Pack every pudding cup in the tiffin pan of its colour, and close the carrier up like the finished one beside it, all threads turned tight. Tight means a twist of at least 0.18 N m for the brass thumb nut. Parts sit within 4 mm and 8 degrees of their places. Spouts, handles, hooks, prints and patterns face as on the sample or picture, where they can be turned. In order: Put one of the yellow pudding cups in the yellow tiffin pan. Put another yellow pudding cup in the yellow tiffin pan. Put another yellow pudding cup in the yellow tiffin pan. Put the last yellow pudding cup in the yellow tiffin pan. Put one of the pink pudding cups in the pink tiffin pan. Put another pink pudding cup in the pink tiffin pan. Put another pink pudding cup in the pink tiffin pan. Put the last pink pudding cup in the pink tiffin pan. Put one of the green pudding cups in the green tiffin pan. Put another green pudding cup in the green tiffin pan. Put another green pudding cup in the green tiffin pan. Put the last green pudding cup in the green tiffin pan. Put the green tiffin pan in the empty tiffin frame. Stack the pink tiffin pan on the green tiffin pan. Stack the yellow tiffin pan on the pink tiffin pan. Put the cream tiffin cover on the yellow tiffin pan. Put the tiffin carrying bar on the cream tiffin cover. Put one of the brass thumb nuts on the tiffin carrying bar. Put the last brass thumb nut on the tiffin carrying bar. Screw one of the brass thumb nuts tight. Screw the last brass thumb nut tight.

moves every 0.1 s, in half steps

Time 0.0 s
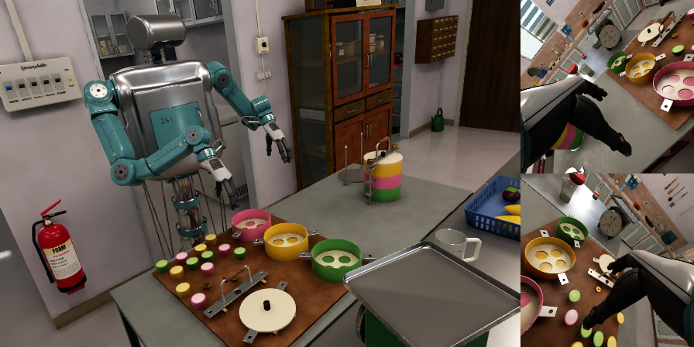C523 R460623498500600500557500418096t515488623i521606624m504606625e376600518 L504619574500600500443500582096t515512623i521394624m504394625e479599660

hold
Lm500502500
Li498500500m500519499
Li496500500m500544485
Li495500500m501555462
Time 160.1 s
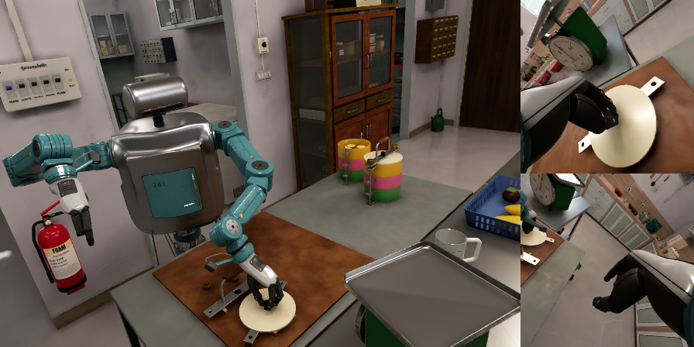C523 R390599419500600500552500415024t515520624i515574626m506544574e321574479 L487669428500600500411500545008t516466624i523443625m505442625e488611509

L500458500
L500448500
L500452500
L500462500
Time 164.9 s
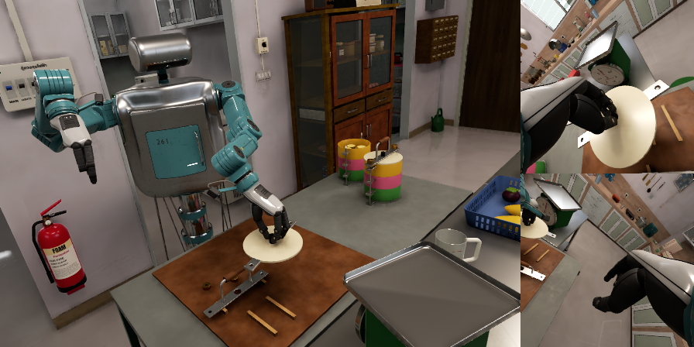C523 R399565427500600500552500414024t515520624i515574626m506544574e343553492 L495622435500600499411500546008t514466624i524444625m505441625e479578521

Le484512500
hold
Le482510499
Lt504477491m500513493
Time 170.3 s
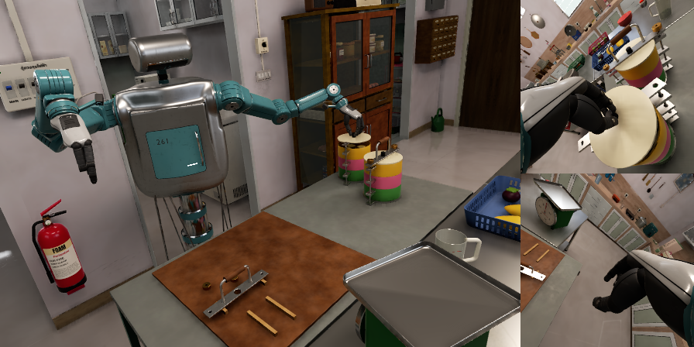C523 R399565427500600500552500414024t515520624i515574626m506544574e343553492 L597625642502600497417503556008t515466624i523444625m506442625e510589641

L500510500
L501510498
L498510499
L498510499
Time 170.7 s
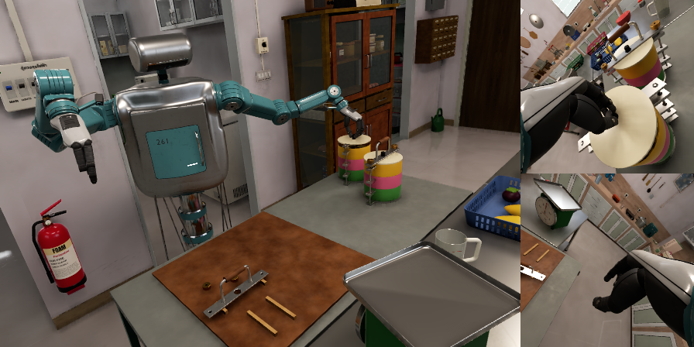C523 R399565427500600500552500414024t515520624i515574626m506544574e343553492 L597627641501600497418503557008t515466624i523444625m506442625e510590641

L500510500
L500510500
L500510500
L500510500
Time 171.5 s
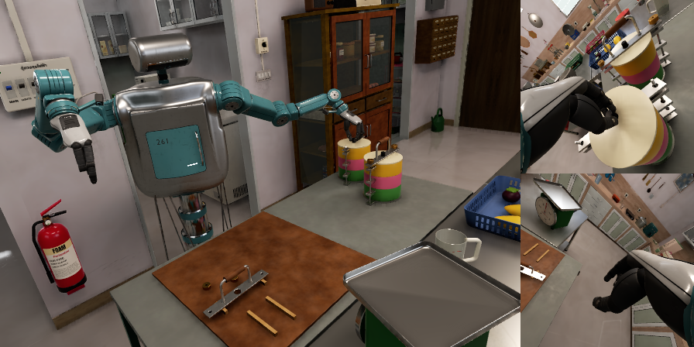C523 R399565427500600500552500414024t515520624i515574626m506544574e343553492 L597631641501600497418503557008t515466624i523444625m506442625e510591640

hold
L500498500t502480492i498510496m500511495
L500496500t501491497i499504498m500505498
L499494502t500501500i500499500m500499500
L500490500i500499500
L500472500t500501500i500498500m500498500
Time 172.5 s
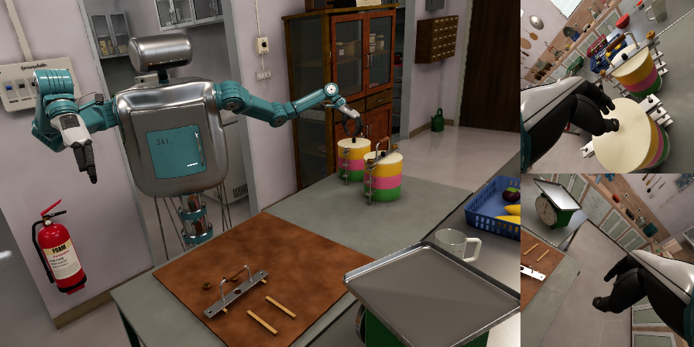C523 R399565427500600500552500414024t515520624i515574626m506544574e343553492 L592623635502600498418503557021t515472624i523437625m506435625e506594642

L431510396499504502500t500506500
L426518391
L426518391499504502500m500499500
L425518390
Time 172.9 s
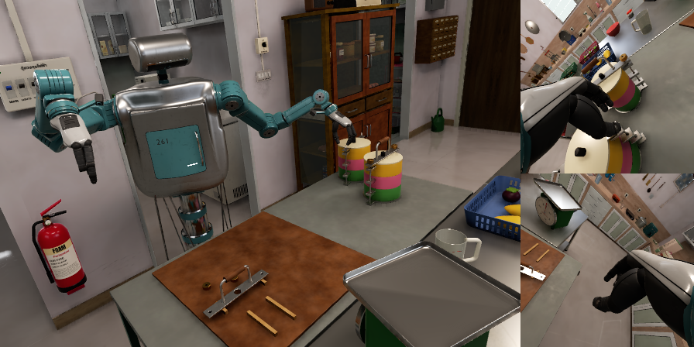C523 R399565427500600500552500414024t515520624i515574626m506544574e343553492 L577625612502600498419502559034t515478624i523429625m506429625e494605641

L426518391499504502500
L427518389499504502500
L429518390499504502500
L428518392
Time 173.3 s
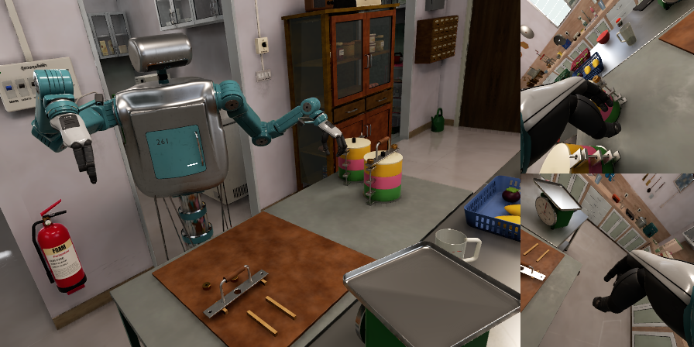C523 R399565427500600500552500414024t515520624i515574626m506544574e343553492 L562629589501600499420502561034t515478624i523429625m506429625e487613636

L428518392499504502500e482534462
L428516392
L428516392500504500500
L428516392500504500500
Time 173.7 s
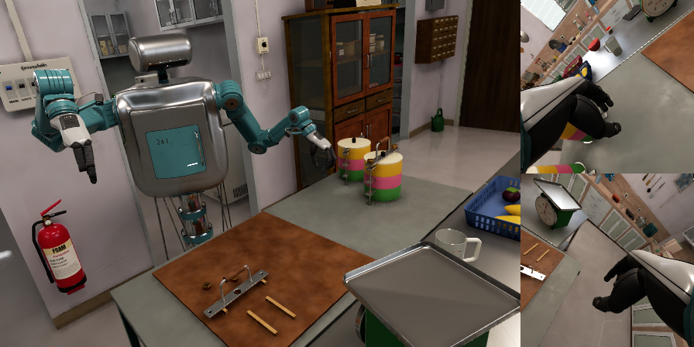C523 R399565427500600500552500414024t515520624i515574626m506544574e343553492 L546632566501600499422502562034t515478624i523429625m506429625e484620628

L427518394
L427516394499504502500
L428516392
L428518392500504500500
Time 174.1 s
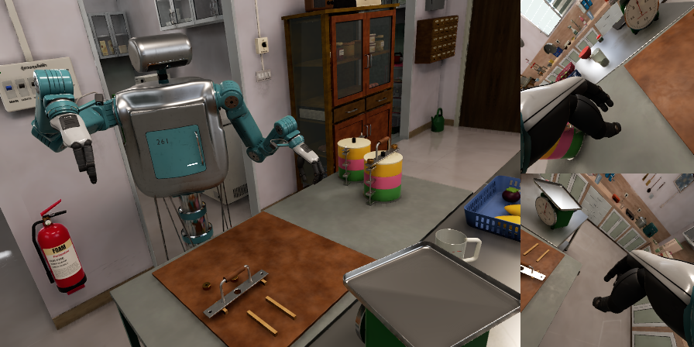C523 R399565427500600500552500414024t515520624i515574626m506544574e343553492 L531636544501600499423501564034t515478624i523429625m506429625e484625615

L426518391500504500500
L425516393499504502500
L427516394499504502500
L428516392500504500500
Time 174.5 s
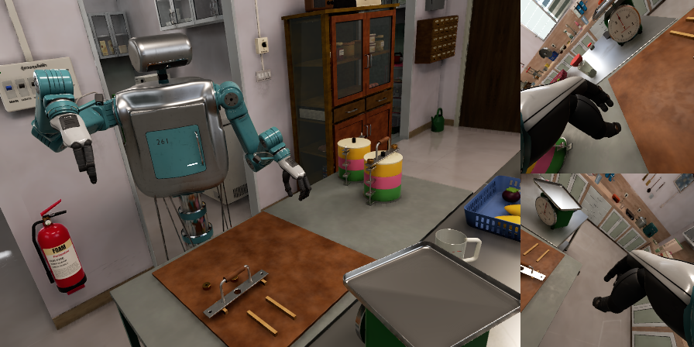C523 R399565427500600500552500414024t515520624i515574626m506544574e343553492 L516640521500600499424501565034t515478624i523429625m506429625e482630597

L426516391502504501500e496502415
L426516391e499496417
L427518394499504502500e504488420
L427518394e503484419
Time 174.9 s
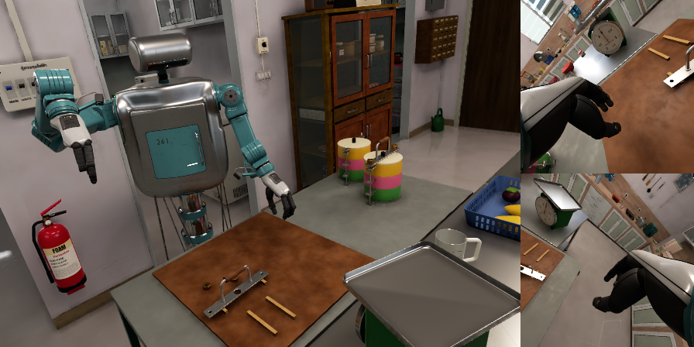C523 R399565427500600500552500414024t515520624i515574626m506544574e343553493 L502643500500600500426500567034t515478624i523429625m506429625e482629579

L429516395500504500500e505478415
L428516392500504500500e503470410
L426516391499504502500e506460409
L425518393499504502500e506448404
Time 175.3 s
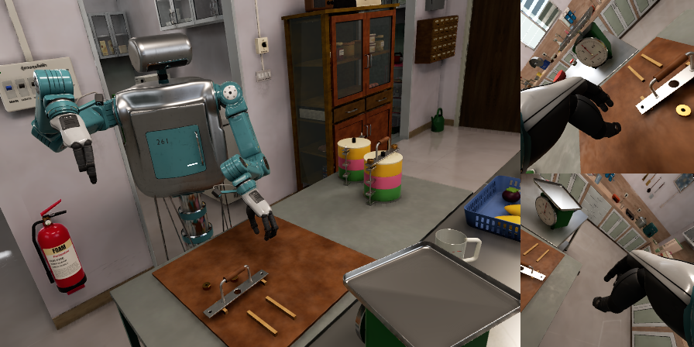C523 R399565427500600500552500414024t515520624i515574626m506544574e343553492 L485647475501600500427500569034t515478624i523429625m506429625e482622559

L429518395499504502500e492444405
L435516401e464448415
L439514410498504503500
L448512426
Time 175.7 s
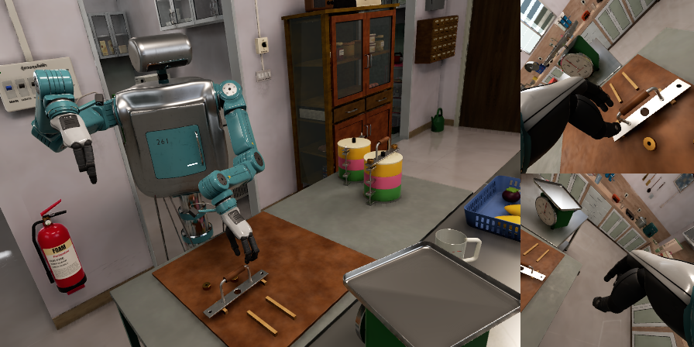C523 R399565427500600500552500414024t515520624i515574626m506544574e343553492 L471650453501600501429500570034t515478624i523429625m506429625e476611540

L461510448
L479506472
hold
hold
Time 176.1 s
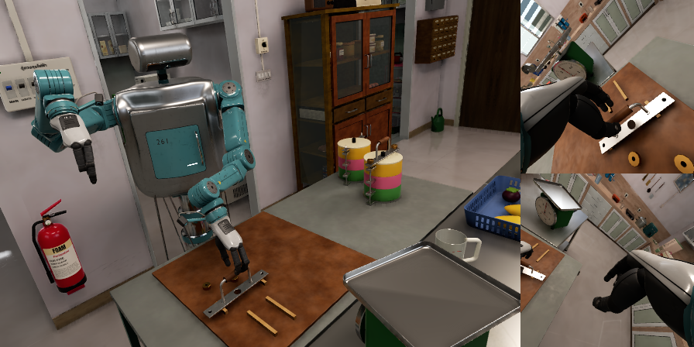C523 R399565427500600500552500414024t515520624i515574626m506544574e343553492 L466651446500600500429500571034t515478624i523429625m506429625e470606534

hold
L498514499500500500500t500498501i500501501m500503500
L498526499t500495501i500503501m500505500
L498526499t500495500i500504500m500505500
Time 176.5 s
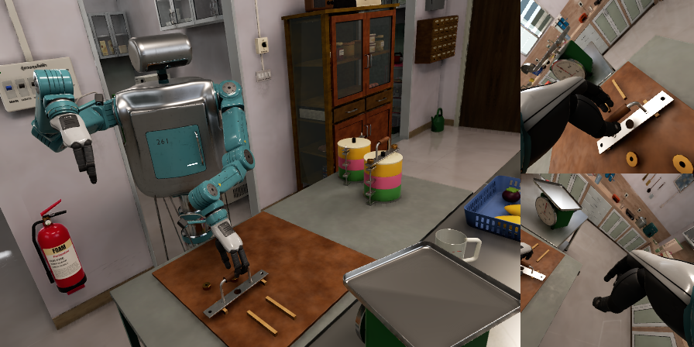C523 R399565427500600500552500414024t515520624i515574626m506544574e343553493 L465654446500600500429500571031t515477625i523430626m506431625e469606534

L500518500t500494500i500506500m500505500
L500510500t500494500i500506500m500505500
Li500505500m500505500
Lt500495500i500506500m500505500
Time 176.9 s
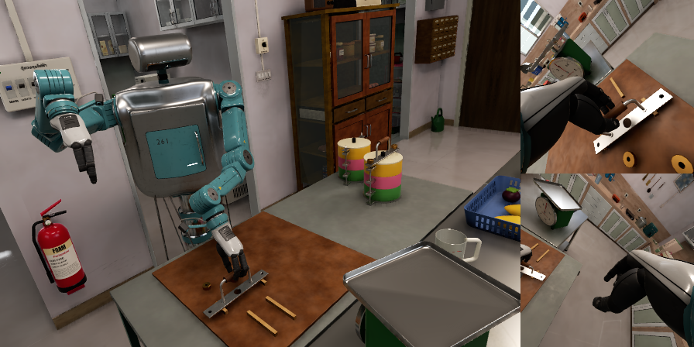C523 R399565427500600500552500414024t515520624i515574626m506544574e343553492 L465656446500600500429500571018t515470625i523437626m506437626e469606535

Lt500494500i500506500m500505500
Lt500499500i500506500m500500499
Lt501494498i500502499m500503499
Lt501488496i499504498m500505498
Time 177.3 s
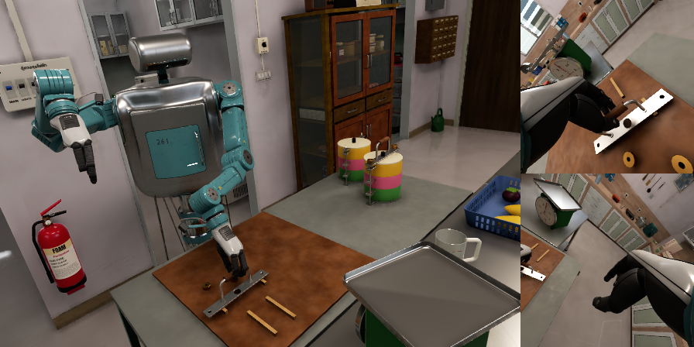C523 R399565427500600500552500414024t515520624i515574626m506544574e343553492 L465656446500600500429500571015t515469625i524440626m506439625e469606535

Lt502484494i499505497m500507497
Lt501485495i499506497
L500496500
L500482500t501487496i499507498
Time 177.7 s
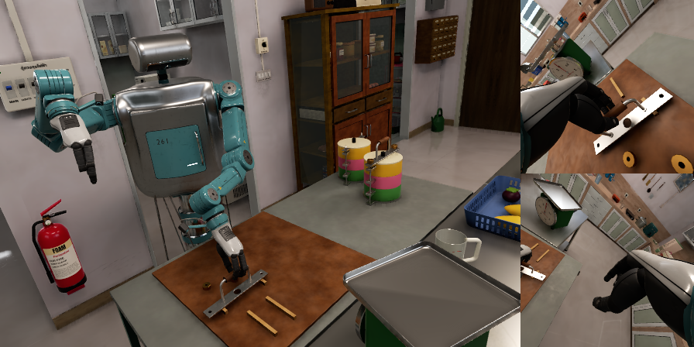C523 R399565427500600500552500414024t515520624i515574626m506544574e343553492 L465656446500600500429500571013t515467624i524439625m507439625e469606535

L503464502
L511440509
L524422523500498500500
L547422550
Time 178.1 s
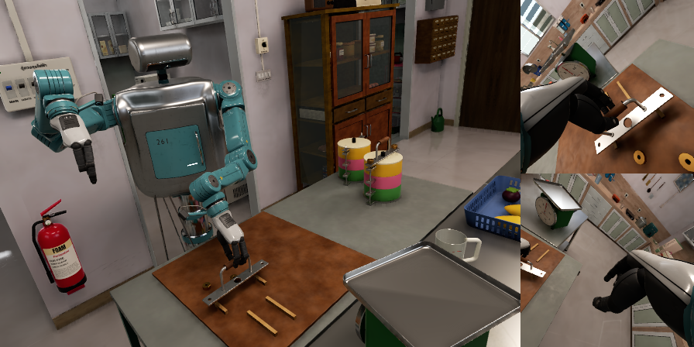C523 R399565427500600500552500414024t515520624i515574626m506544574e343553492 L468645448500600499429500571013t515467624i524439625m507439625e472607536

L572434576502498501500e578524545
L586448588502496501500e592522557
L590458593e587518561
L592464594503498499500e586512567
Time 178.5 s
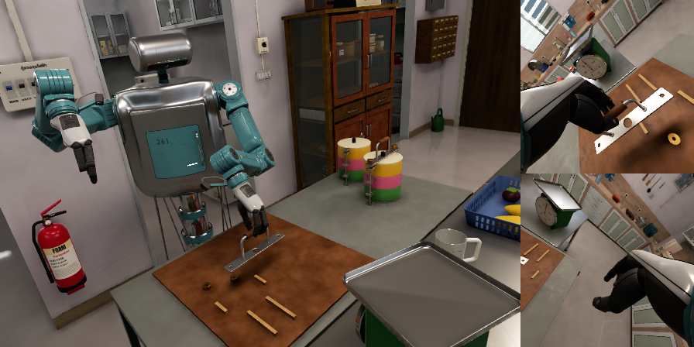C523 R399565427500600500552500415024t515520624i515574626m506544574e343553492 L484633466499600499428500569013t515467624i524439625m507439625e490612547

L592464594503496499500e586502572
L592464594e579496575
L592464594e573494578
L592464594502496501500e566490582
